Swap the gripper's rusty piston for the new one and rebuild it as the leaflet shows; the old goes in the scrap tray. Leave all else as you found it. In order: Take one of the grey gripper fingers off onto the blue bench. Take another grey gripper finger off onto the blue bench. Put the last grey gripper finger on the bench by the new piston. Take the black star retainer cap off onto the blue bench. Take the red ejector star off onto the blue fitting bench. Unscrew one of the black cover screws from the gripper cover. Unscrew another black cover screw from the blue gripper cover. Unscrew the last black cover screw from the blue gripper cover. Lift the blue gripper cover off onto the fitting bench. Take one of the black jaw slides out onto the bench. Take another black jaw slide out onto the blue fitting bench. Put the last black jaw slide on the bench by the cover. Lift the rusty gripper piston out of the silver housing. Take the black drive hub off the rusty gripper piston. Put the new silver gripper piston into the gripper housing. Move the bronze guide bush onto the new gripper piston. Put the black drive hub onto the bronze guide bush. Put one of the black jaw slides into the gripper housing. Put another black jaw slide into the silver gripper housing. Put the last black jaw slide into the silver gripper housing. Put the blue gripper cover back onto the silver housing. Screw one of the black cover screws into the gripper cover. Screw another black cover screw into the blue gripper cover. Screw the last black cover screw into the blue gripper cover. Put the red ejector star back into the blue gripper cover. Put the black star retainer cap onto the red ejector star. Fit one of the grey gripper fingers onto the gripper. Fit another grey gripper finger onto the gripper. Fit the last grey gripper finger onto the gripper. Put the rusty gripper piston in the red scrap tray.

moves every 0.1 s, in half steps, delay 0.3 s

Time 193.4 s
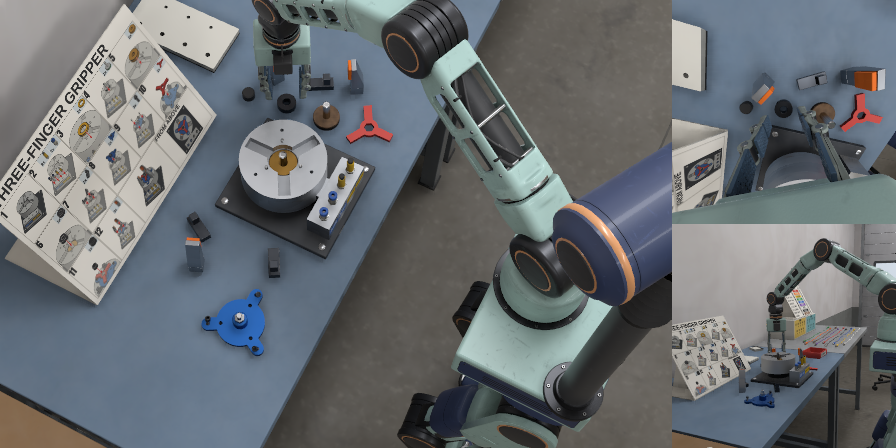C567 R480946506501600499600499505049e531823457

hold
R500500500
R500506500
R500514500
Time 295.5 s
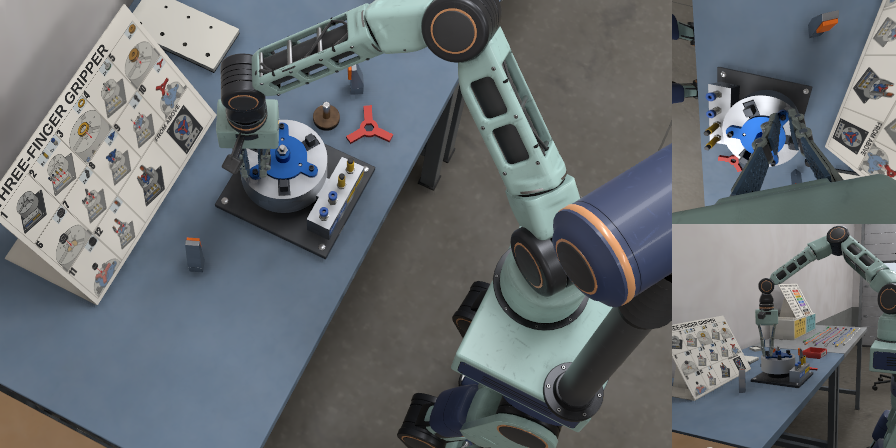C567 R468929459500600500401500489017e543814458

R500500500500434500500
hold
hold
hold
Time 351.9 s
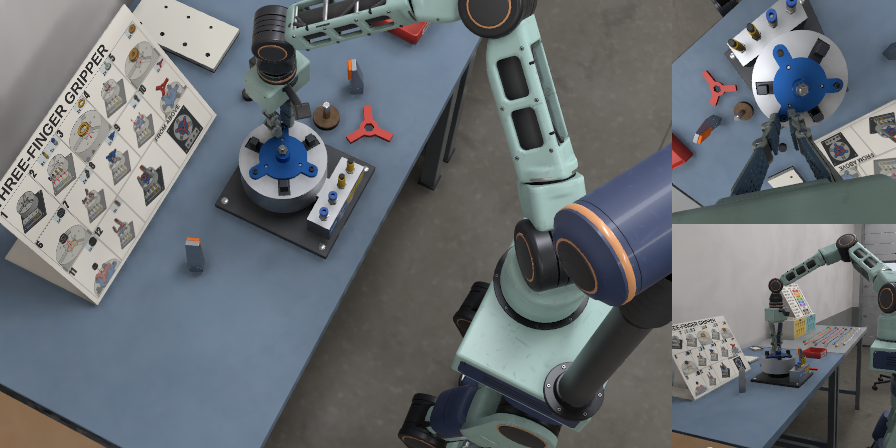C567 R479929480500600500430500428016e556819468

hold
hold
R498500500500524500500
R498500500500568500500
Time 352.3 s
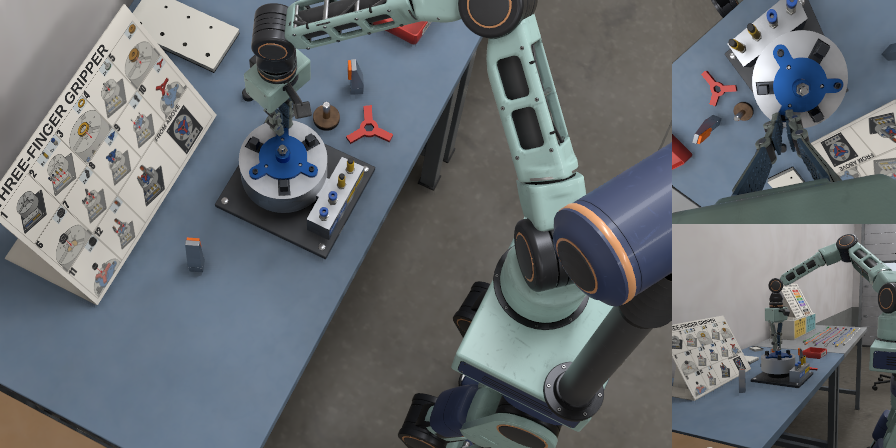C567 R479929480500600500430500428008e556819469

R498500500500598500500e485480479
R498500500502606500500
R498500500502606500500
R498500500500606500500
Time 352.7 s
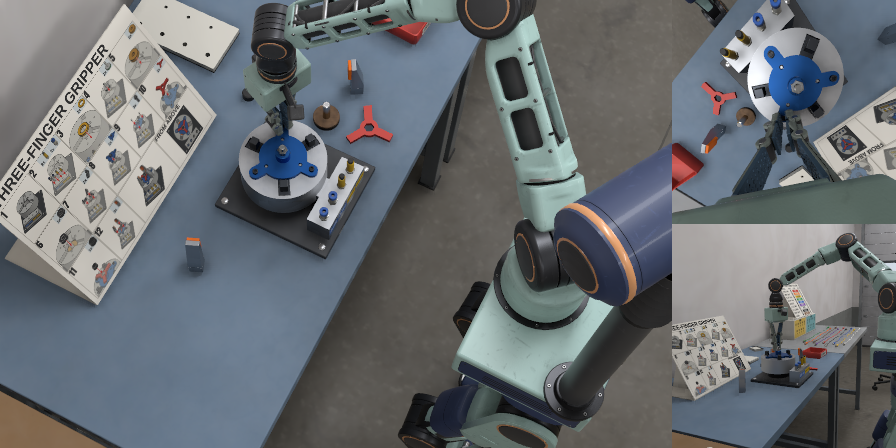C567 R479929480500600499416500446008e555818467

R498500500500606500500e482482475
R498500500500608500500
R498500500502608500500
R498500500502608500500
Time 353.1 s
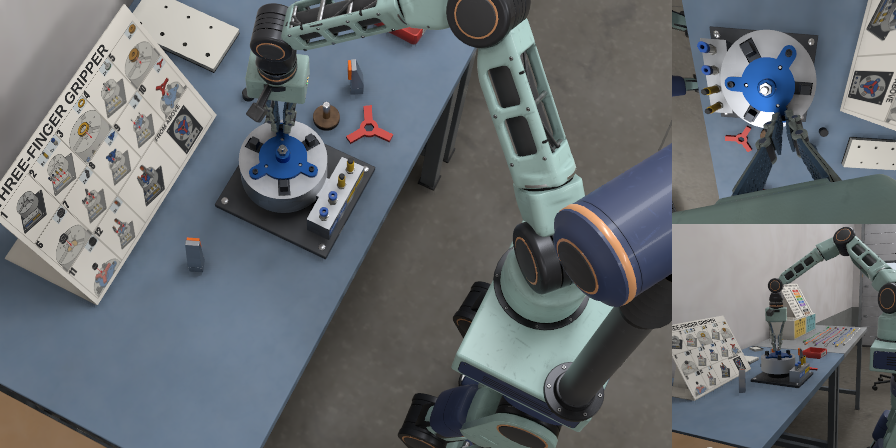C567 R479929480500600500403500523008e551813461

R498500500500608500500
R498500500500608500500
R498500500500606500500e480490477
R498500500500608500500
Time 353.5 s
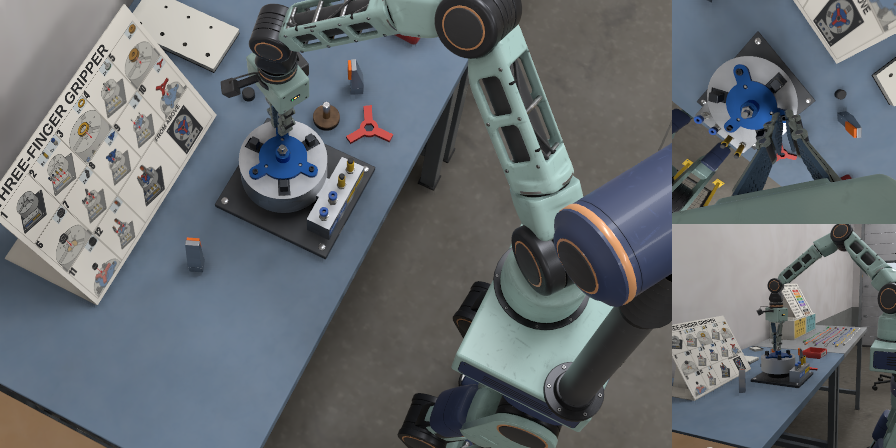C567 R479929480500600500449500586008e547809455

R498500500500608500500
R498500500500606500500
R498500500502608500500
R498500500502606498500
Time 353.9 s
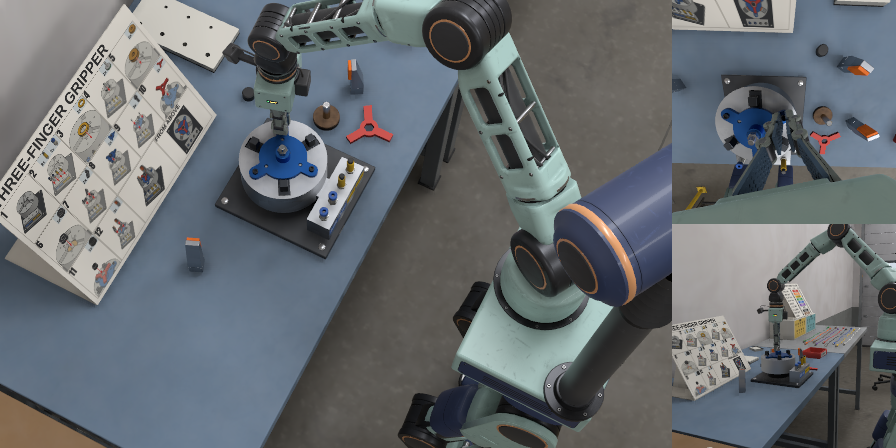C567 R479929480500600499527500596008e543806450

R498500500500608500500
R498500500500606500500
R498500500502606500500e482498477
R498500500502606500500
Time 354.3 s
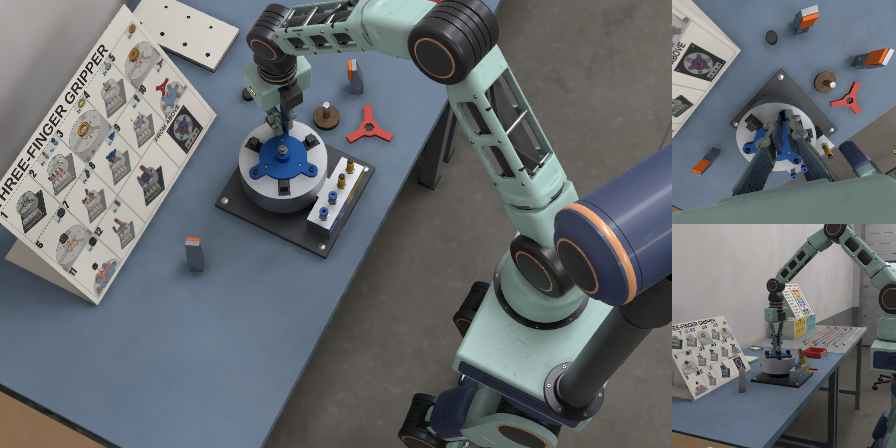C567 R479929480501600500588499547008e538805443

R498500500500606500500
R498500500500608500500
R498500500502608500500
R498500500502608500500
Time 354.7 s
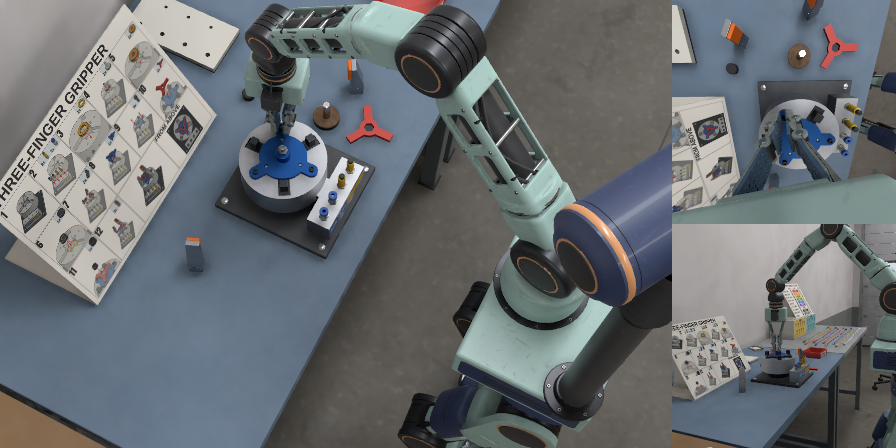C567 R479929480501600500595499469008e534804438

R498500500502582500515
R498500500500542500508
hold
hold
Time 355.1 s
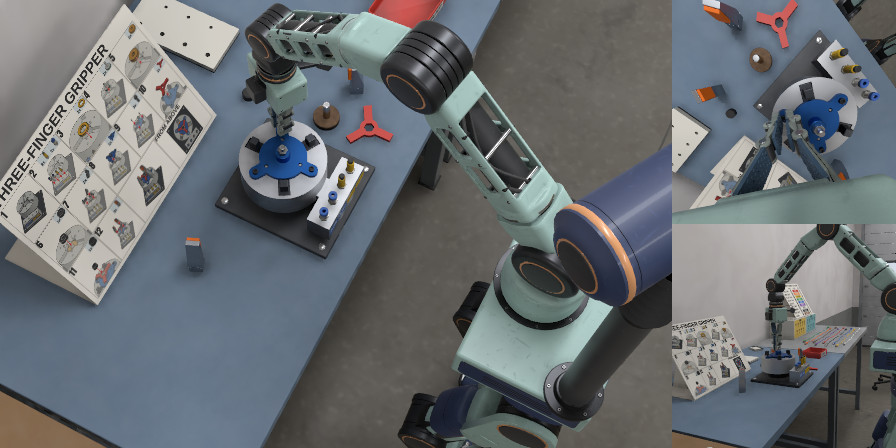C567 R479929480501600500544499410008e529804432

hold
R502500500
R502500500500474500500
R500500500500432500500
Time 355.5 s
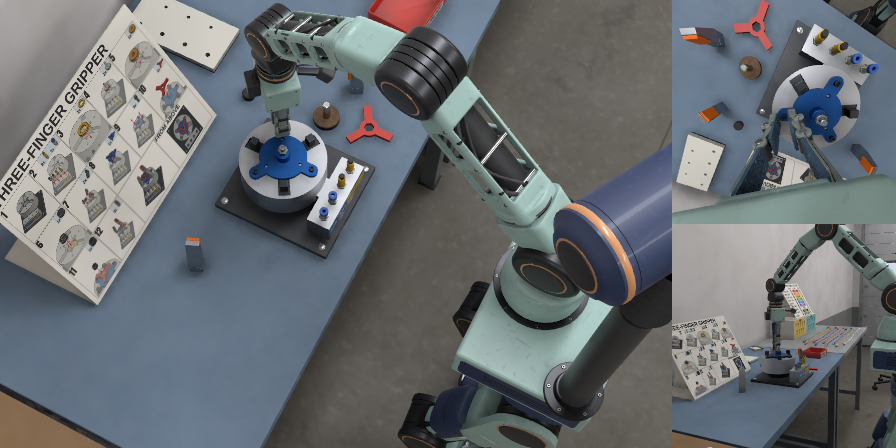C567 R479929480501600500526499404016e528805431

R500500500500404500500
R500500500500394500500e524496528
R500500500500392500500
R500500500500392500500
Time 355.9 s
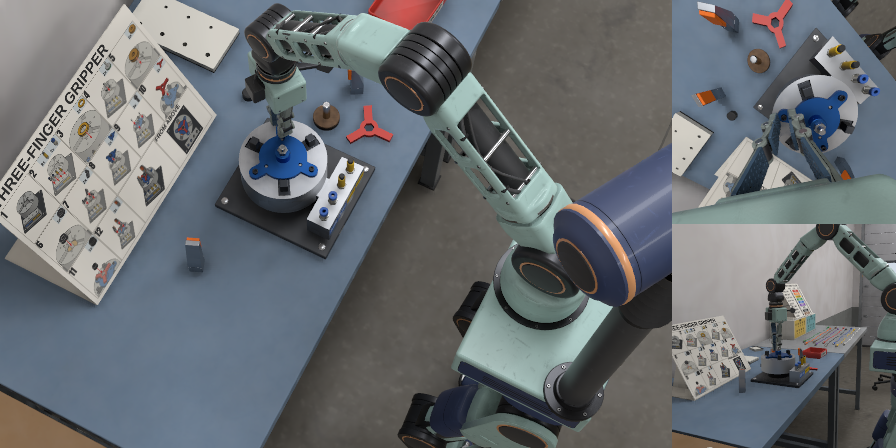C567 R479929480501600500556499417016e529804433

R500500500500392500500
R500500500498392500500
R500500500498394500500
R500500500500392500500e524506530
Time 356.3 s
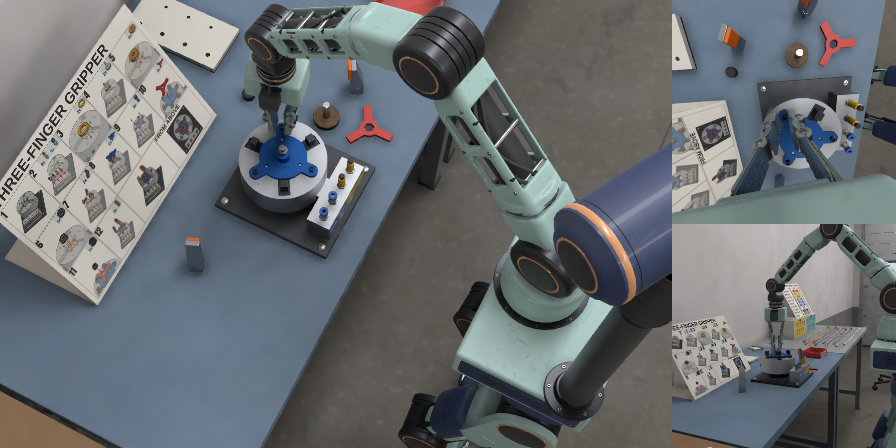C567 R479929480501600500599499483016e534804438

R500500500500392500500
R500500500500394500500
R500500500500394500500
R500500500498392500500
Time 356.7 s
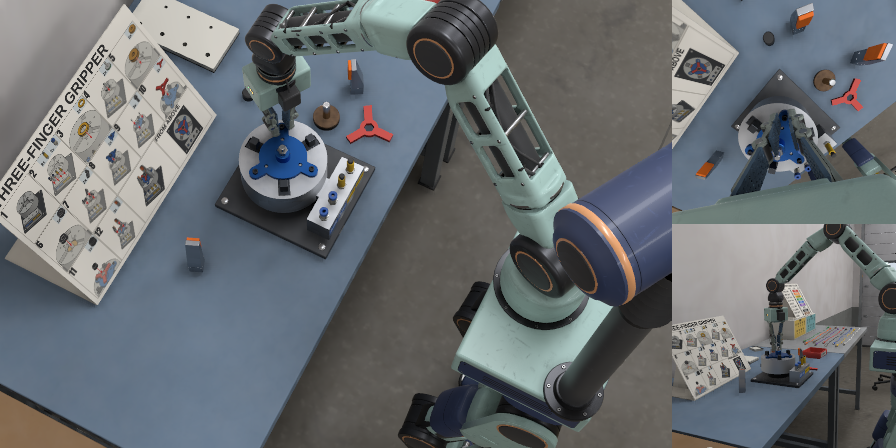C567 R479929480501600500580499560016e538805444

R500500500498392500500
R500502500500392500500
R500500500500394500500e522514531
R500500500500394500500
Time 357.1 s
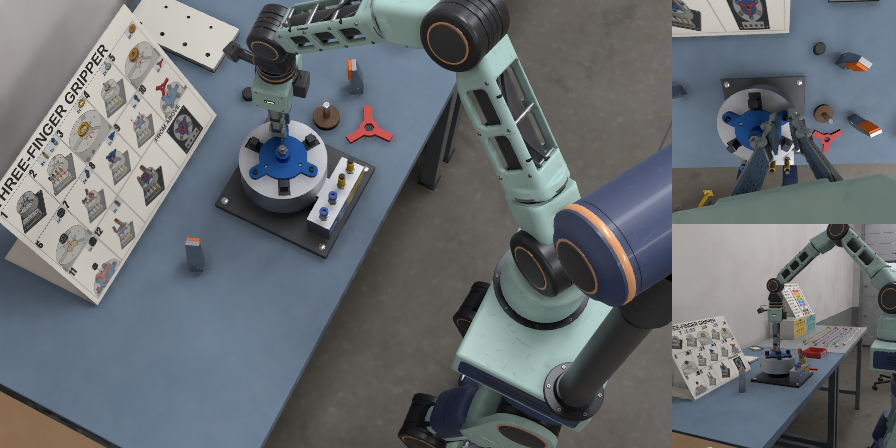C567 R479929480501600500512500599016e543806450

R500500502500392500500
R500502498500394500500
R500500500500392500500
R500500500500392500500e522524531
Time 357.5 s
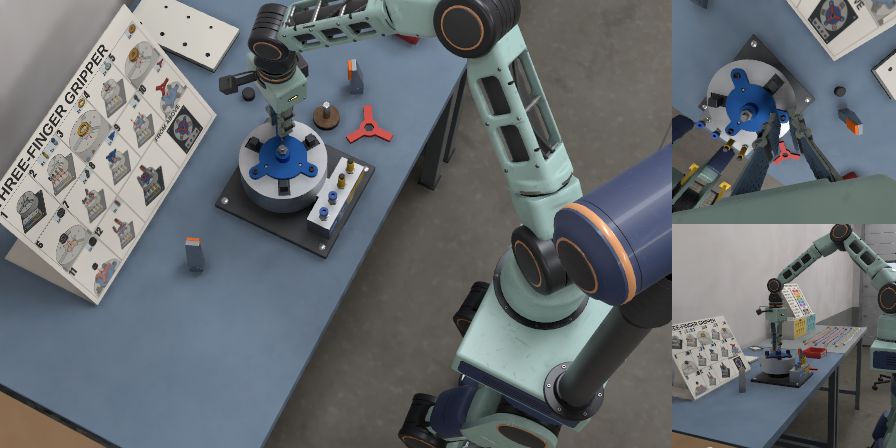C567 R479929480500600500437500578016e547809456

R500500500500392500500
R500500500500394500500
R500500500500394500500
R500502500500394500500
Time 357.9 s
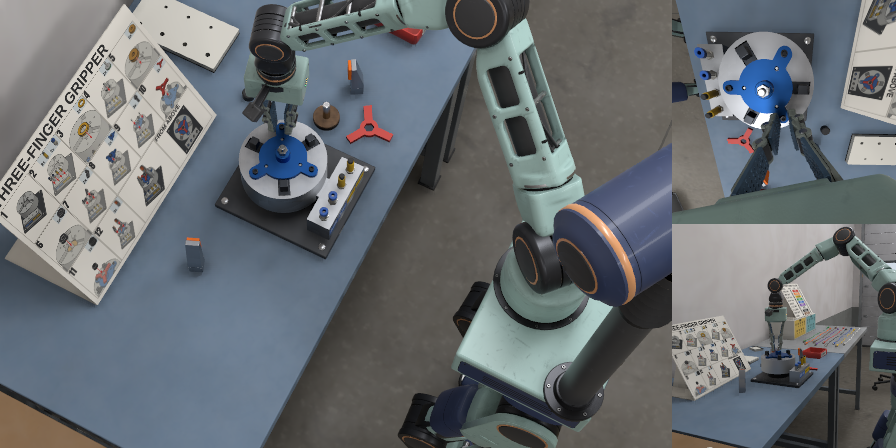C567 R479929480500600500400500508016e552813462

R500500500500416500500
R500500500500458500500
R500500500
hold
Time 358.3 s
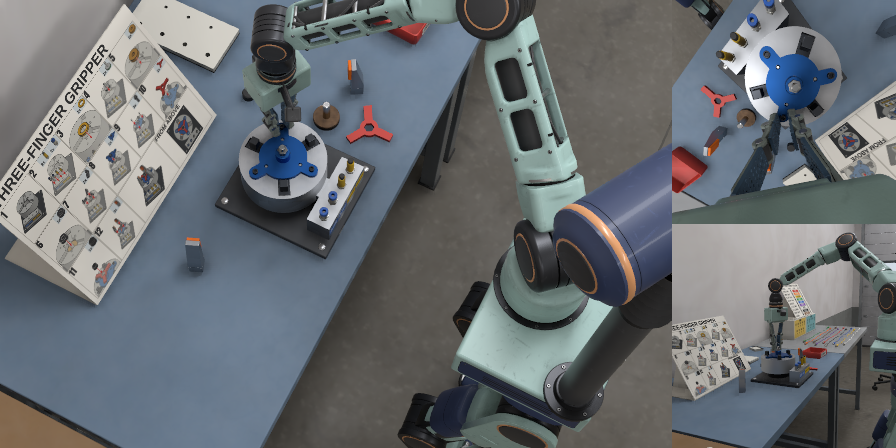C567 R479929480500600500423500436016e556818467

hold
hold
R500502500498500500484
hold
hold
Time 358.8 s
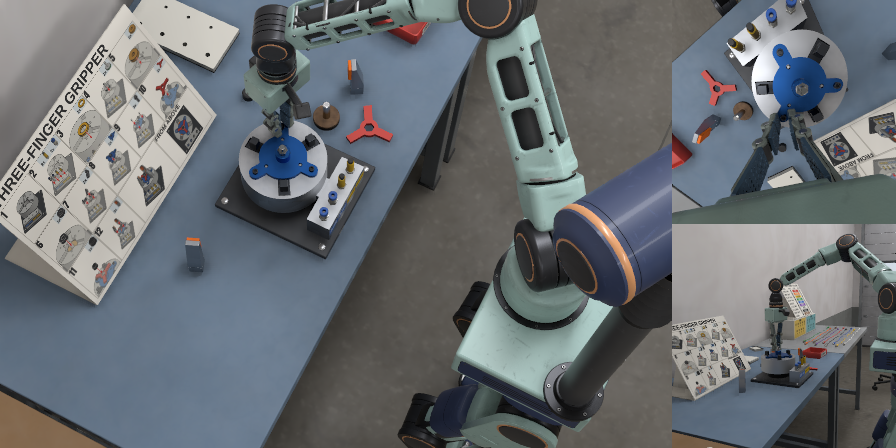C567 R479929480500600500430500428016e556819468

hold
R500500500502508500500
R500500500500546500500e493492492
R500500500500586500500
